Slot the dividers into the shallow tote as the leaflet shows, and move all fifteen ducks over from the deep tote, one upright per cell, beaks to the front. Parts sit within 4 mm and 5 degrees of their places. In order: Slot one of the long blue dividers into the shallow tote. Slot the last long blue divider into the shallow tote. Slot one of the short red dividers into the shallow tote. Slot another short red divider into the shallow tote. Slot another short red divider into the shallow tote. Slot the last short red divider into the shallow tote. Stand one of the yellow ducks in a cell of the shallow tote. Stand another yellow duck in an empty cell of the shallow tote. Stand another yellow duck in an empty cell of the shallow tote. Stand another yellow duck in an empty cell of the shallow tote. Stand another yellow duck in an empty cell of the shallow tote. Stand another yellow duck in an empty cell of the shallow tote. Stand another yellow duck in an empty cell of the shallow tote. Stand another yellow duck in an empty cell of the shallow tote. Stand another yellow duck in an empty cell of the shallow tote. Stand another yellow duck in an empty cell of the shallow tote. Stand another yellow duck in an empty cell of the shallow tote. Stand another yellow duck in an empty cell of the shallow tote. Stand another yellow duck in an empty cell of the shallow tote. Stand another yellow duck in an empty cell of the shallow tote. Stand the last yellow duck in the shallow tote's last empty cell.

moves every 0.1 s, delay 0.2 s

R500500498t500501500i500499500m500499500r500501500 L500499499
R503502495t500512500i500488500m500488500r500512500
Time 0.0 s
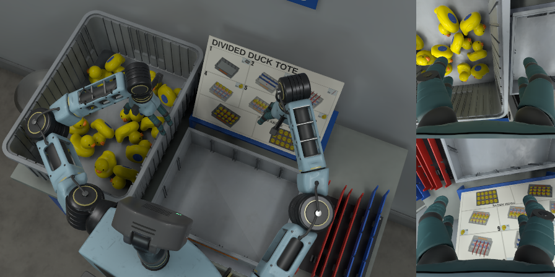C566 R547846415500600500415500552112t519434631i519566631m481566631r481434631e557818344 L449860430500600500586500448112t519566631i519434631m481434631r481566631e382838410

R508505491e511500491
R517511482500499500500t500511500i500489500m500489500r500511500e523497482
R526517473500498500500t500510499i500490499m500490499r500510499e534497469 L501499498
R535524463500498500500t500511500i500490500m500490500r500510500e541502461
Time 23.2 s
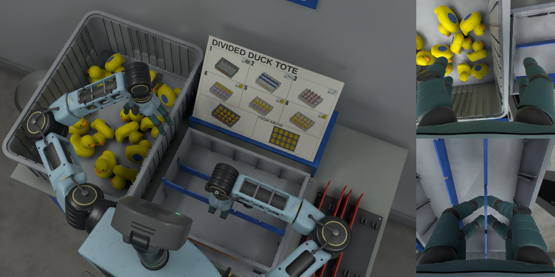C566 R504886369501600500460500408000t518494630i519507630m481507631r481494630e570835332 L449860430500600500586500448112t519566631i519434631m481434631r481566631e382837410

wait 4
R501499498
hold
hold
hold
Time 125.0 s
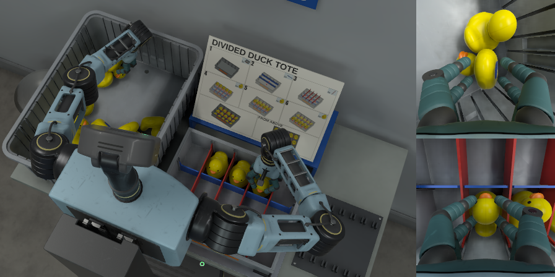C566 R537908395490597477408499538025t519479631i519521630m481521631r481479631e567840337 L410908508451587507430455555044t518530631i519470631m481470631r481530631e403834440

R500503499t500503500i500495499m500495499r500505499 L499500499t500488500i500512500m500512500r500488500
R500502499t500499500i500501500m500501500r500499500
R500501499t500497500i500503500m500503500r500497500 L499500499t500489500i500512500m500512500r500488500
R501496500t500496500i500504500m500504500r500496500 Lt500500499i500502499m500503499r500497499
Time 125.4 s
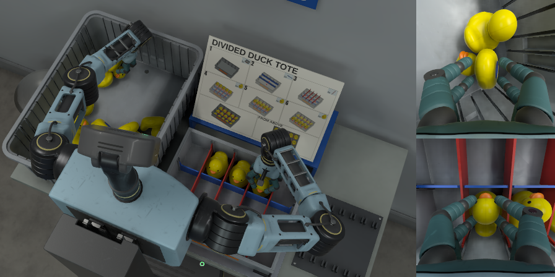C566 R537908395490597477408499538027t519479631i519522631m481522631r481478631e567840337 L410908508451587507430455555030t518522631i519476631m481476631r481524631e404834440

R501488502501499501500 L500499499t500496498i500508497m500510496r500489496
R501474506504497504500 L501494497t500492496i500515494m500517493r500481493
R499462509508493508500t500499500 L503486496t500490496i500516493m500519492r500479492
R490456511515486515500t500499500r500499500 L505472494500500498500i500515494m500518493
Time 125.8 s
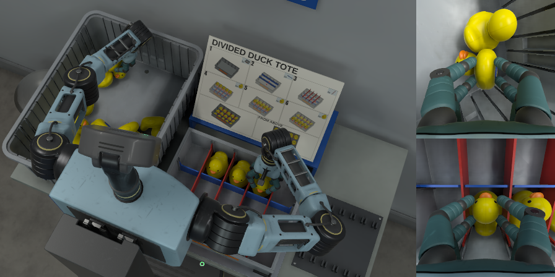C566 R537905396488597478407497537035t519475631i519526631m481526631r481475631e567839336 L411907508451587507430455555022t518519630i519481630m481479631r481523631e403834440

R480454513522480521500 L509460493499501495500e473480505
R470457514528477523500m500501500 L515449490498503487500
R462460515531476522500t499499500i500501500 L521444484496506480500
R457463515533477520500 L527448473496508475500
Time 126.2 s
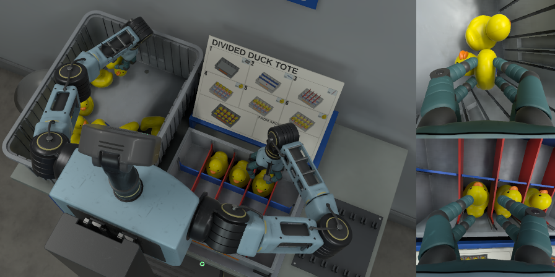C566 R531890401472596497405472514036t519474631i519526631m481526631r481474631e570832330 L414896506456589508428460557020t518518629i519482630m481479630r481523631e393828442

R455464515535478518500 L531456462496509473500
R455465515536479517500 L534463452496509471500
R455465515538480515500 L536465446497509470500
R455465516540483513500 L538466443497509469500
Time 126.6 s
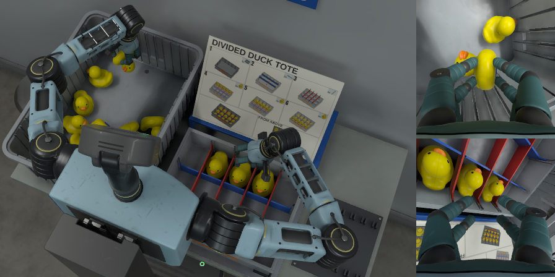C566 R516877408450584523414457473037t518473631i519527631m481527631r481474631e571828323 L425880494486599507426485566020t518518629i519482630m481479630r481523631e375824440

R454465516541485511500 L539466442498509469500
R455466517542487509500 L539466442498510469500
R456466519543489507500 L539467442499510469500e467494478
R456467521545492505500 L539467442500509469500
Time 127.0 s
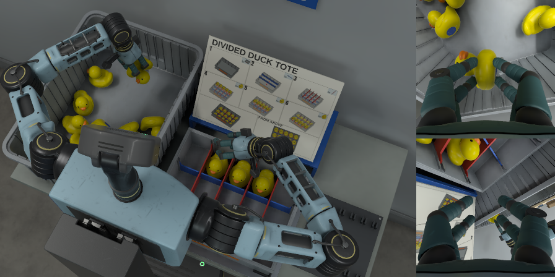C566 R501865415435560547427469439037t518473631i519527631m481527631r481474631e571829321 L438869474522598504433512574020t518518629i519482630m481479630r481523631e361823433

R455469520545494504500 L539468443501509469500
R457476518540497503500 L537470446501508470500
R460484515533499502500 L533473451501508473500
R469491512522500501500 L526478462501506479500
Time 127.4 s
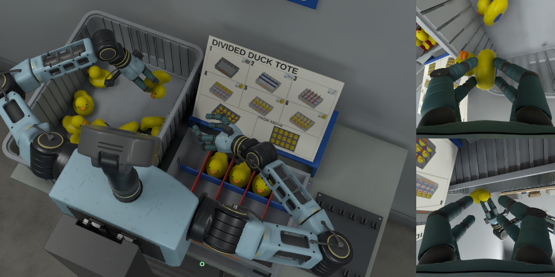C566 R486854423429529564434503425038t518473631i519527631m481527631r481474631e567839324 L452858455554584501450532580020t518518629i519482630m481479630r481523631e351821426

R478496509513500501500 L519484473501504484500
R489499506 L511491485
R495500502 L506495492500501495500t500493498i500513495r500479491
L502498497
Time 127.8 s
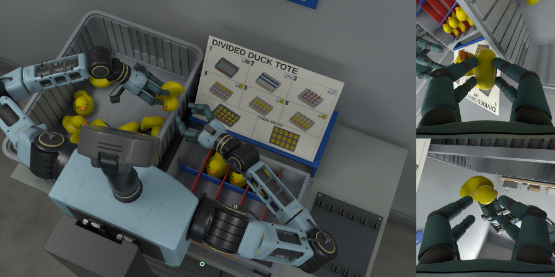C566 R477851427428516568434518427038t518473631i519527631m481527631r481474631e561849328 L459852444569572498461540583020t518518629i519482630m481479630r481523631e348820423

hold
hold
R490500503502503494500t500495500i500505500m500505500r500495500
R482501509503507490500
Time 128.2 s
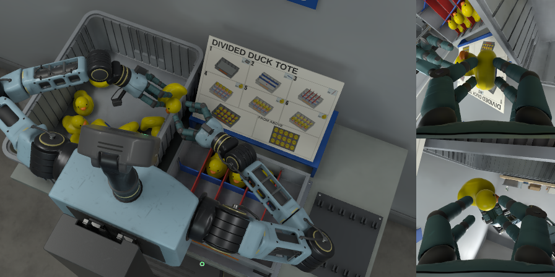C566 R477852428428515568434518427038t518473631i519527631m481527631r481474631e561849328 L460851443571570498462541583020t519518630i519482630m481479630r481522631e348820423

R481501514503508491500
R485501515
R489501511
R492502507
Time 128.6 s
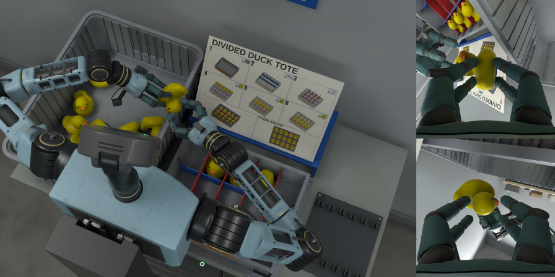C566 R472852431434520573432526431046t518469631i519531631m481531631r481469631e551860332 L460851443571570498462541583020t519518630i519482630m481479630r481522631e348820423

R496501503
hold
hold
hold
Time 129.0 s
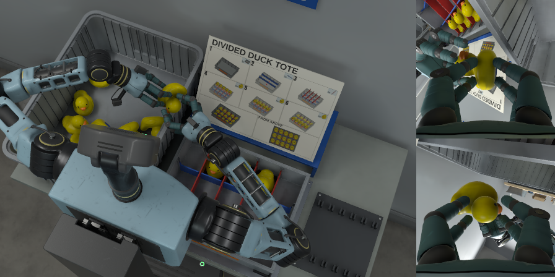C566 R469853434435520574431526432047t518468631i519532631m481531631r481469631e548862334 L460851443571570498462541583020t519518630i519482630m481479630r481522631e348820423

Rt500512500i500489500m500488500r500512500
R500500500
Rt500512500i500489500m500488500r500512500
Rt501500500i500496500m500495500r500505500
Rt500503499i500497499m500496499r500504499
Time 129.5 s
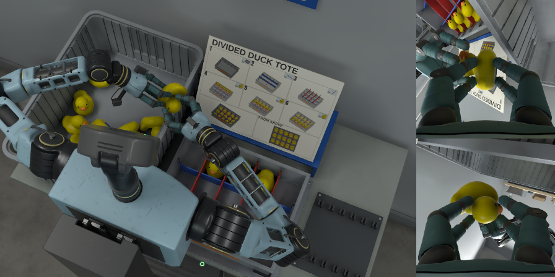C566 R469853434435520574431526432030t518477631i519524631m481523631r481477631e548862334 L460851443571570498462541583020t519518630i519482630m481479630r481522631e347820423

Rt500509497i500489497m500488496r500511496
Rt500513495i500484494m500482493r500518493
Rt500510497i500487496m500486495r500514495
Lt500497499i500507498m500509497r500489497
Ri500487496m500486495r500514495 L500499499t500499500i500499500m500501500r500501500
Lt500502500i500498500m500498500r500502500
Rt500510497m500485495 Lt500504500i500496500m500496500r500504500
R503500498500500499500i500486496r500515495 L497496499t500509500i500491500m500492500r500507500
R508502498499500499500i500486495m500484495 L491491499t500511501i500491501r500507500
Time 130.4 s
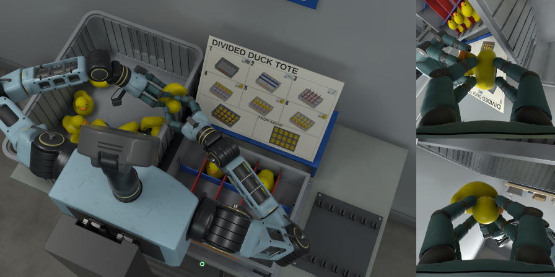C566 R469853434435520574431526432026t519479631i519522631m481522631r481479631e548862334 L460851443571570498462541583025t519520630i519479630m481477631r481525631e347820423

R518505496497499497500i500485495r500516495e520483497 L483484498494494502500t500508501r500504500
R529509493494498494500e530472494 L474478498483485506500
R538511487491498491500t499511497i500484495m500483494r500516494e537462491 L469481498472474510500
R545512482488497488500t499511496i500483494m500482493r500518493 L466491497463465514500i500499500
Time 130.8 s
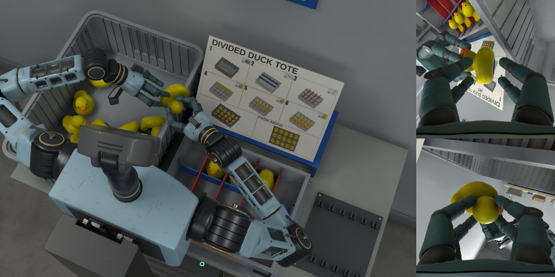C566 R474855433435525572433526431026t519479631i519522631m481522631r481479631e554858333 L454847444570572498456546577043t519530631i519471631m481471631r481530631e344817420

R548513477486497486500t499512496i500482494m500481493r500519493 L466505496459458517500
R549513475484496484500 L465517495459453519500
R549512473484496484500 L465525494460450521500
R549512473484496484500 L465528494463449522500
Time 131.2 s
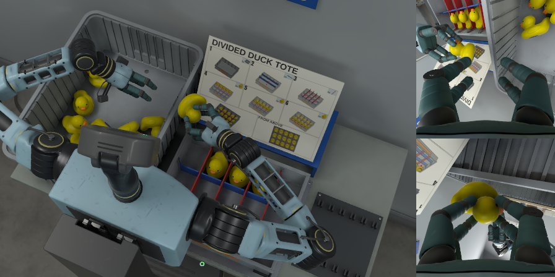C566 R488859427438542566438525426026t519480630i519522631m481522631r481479631e566842326 L444846443559581493425558532044t519530631i519470631m481470631r481530631e342813417

R549512472484496485500 L464530494466447523500
R549513473484496485500 L464531494469446524500
R548513473484496485500 L464530494472445525500
R548513473484496484500 L465530494475444526500
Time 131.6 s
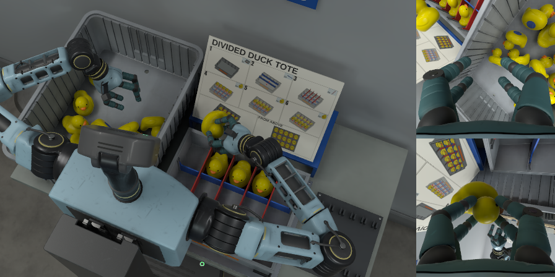C566 R505864417445564553445520419026t519480630i519522631m481522631r481479631e571827319 L431856442541590487415533459044t519530631i519470631m481470631r481530631e340812415

R549513473483496484500 L465530494479443526500
R549513473483495484500 L465530495482443527500
R549513473483495485500 L465530494485442528500
R549513472483495484500 L465530494488442529500
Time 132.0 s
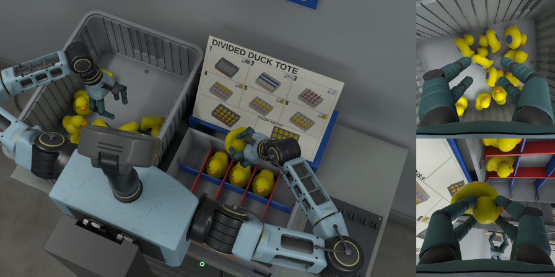C566 R522869407456582536451512413026t519480630i519522631m481522631r481479631e572818315 L418867440523596482458493410044t519530631i519470631m481470631r481530631e339812413

R548514472483496484500 L465531494491442530500
R548514472483496484500 L466531494494442531500
R546515474484496485500 L470532493497444530500
R542517476485496486500 L475533492500448529500
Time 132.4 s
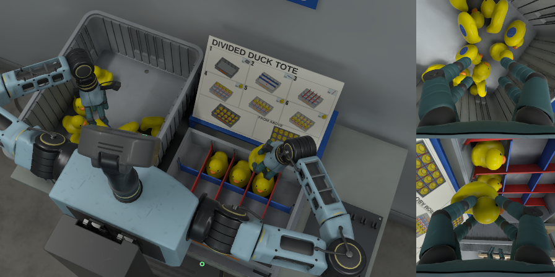C566 R539874397470594517457502410026t519480630i519522631m481522631r481479631e572815313 L406877439503597477531477408044t519530631i519470631m481470631r481530631e339814413

R534517481487496488500 L481532491502459524500e506510507
R524515486490497491500i501482493m501480492r501518493 L487529492502473516500
R514511491493498494500 L493521494502485509500
R507506495
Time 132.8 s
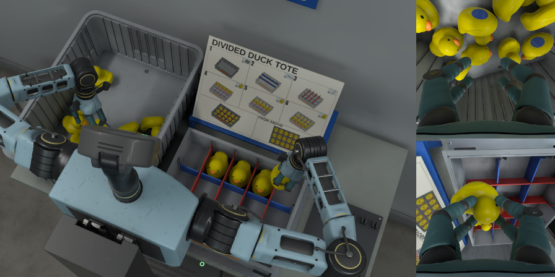C566 R552880389483599499461493408026t519480630i519522631m481522631r481479631e572816314 L397889437486595474581496442044t519530631i519470631m481470631r481530631e341817415

L499504498
Ri501482493m501481493r501518493
R499500499500500499500
hold
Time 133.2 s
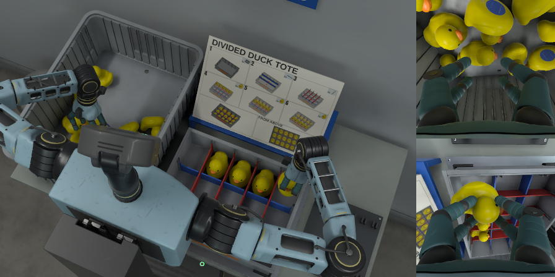C566 R555882387487599494462490408026t519480631i519521630m481521631r481479631e572817315 L396893436483595473586501449044t519530631i519470631m481470631r481530631e341818415

hold
R500508499501501500500 Lt500501500i500498500m500498500r500501500
R500517499 L499500499
R500528499501501500500i501482493m501480492r501519493 L499501499
